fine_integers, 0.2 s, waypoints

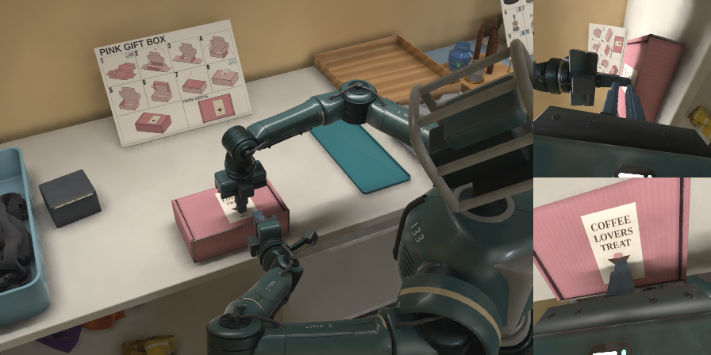R 554 -108 866, 9 -9 -99, -69 -72 0, 0. L 485 -56 893, 62 -77 -17, -9 14 -99, 13. Base. Camera 40 828 1823, 33 -70 -63, -92 -39 -4
55437,-10775,86602,28695,-11480,1845,0,48530,-5559,89291,-6854,19989,-16743,1312,0,0,0

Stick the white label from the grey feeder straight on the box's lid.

55349,-10726,87402,28695,-11480,1844,4000,47084,-3732,89290,-6854,19989,-16743,5312,9,7,-1
